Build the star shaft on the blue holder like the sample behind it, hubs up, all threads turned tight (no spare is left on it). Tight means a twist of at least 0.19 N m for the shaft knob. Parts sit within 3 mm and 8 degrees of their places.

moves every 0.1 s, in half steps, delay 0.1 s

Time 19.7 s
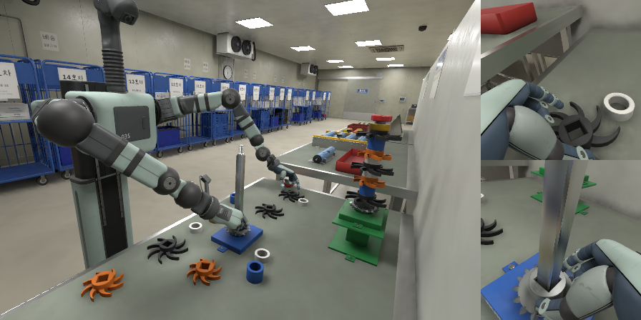C516 R503596406518579558596500471026t512514605i512567606m505538553r491536547e416517361 L561601493520579442405500467039t513496604i513426605m505463562r491466555e487508515

R485488454t500492500i500507500m500499504r500499504 L499512496t500489500i500510500
R489488449t500490500i500509500m500498506 L497504499t500490500i500511500
R492488446502502499500t500489500i500509500m500499506r500499505 Lt500499500i500504500
R497488446500504500500t500489500i500510500m500500505r500499505 Lt500494499i501508499m500500498r500500498
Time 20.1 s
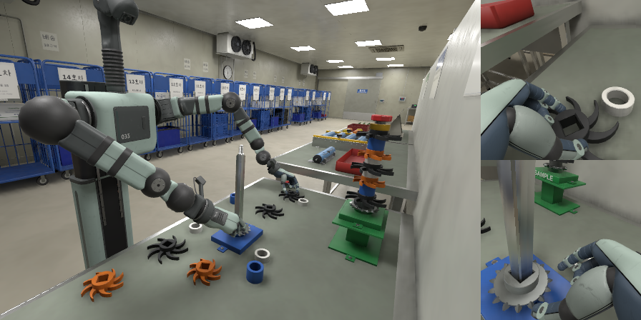C516 R500594395518579558596500471038t512505605i512575606m505536557r491535550e411515357 L562603493520579442406500467025t513487605i513434605m505463562r491466555e488509515

R504490444500506500500t501489499i501510499m500500504 Lt501487498i502514498m500500497
R510490446500506500500t501490498i501509498r500500503 Lt500486498r500500497
R511490446500508500500e496512495 Lt500483497i501516497m500500497
R514490447500508500500t500496499 Li501516497r500500498
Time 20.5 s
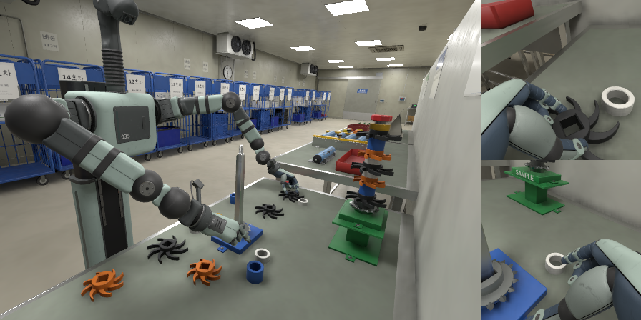C516 R502592383520579558594500467057t513492604i513587604m505536562r491534555e409516355 L562603493520579442406500467025t513487605i514436605m505463560r491466553e488509515

R514492447500508500500 L497494499t501483497m500500497r500500498
R516492448500508500500 L495466497r500500498e495474491
R516490448500508500500 L492434490
R511490452500506500500 L481416468500506500500m500500498r500499498
